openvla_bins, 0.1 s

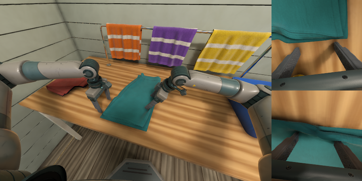R 94 70 596, -38 51 77, -43 64 -64, 100. L -201 88 584, 1 71 70, -30 67 -68, 95. Base. Head 5 45. Camera 491, 0 -71 -71

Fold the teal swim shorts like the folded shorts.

130 122 122 124 133 133 199 129 121 122 128 128 128 189 128 128 128 128 128
